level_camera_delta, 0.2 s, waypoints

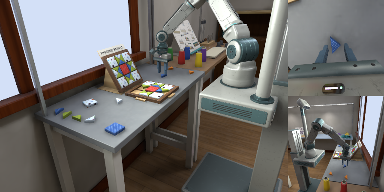R 102 426 1310, 0 100 -1, -73 0 69, 43. Base. Camera 1300, -2 41 91, 100 4 0

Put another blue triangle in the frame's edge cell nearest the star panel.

R500512500501499500460 B500500500
